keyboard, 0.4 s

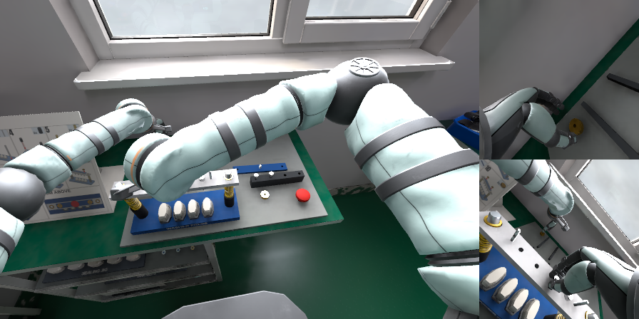R -124 367 254, -1 100 4, -16 -4 99, 4, tips 12 32 105, 20 45 105, 5 52 106. L -277 489 518, 0 100 0, 13 0 -99, 44, tips 13 -11 105, 20 -67 105, 5 -67 105. Base. Head -9 41. Camera 550, 2 76 65, 100 -2 0

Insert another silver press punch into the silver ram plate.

R> d1 r9 z5 thumb 0 -10 2 index 1 6 0 middle 0 8 3 L> x1
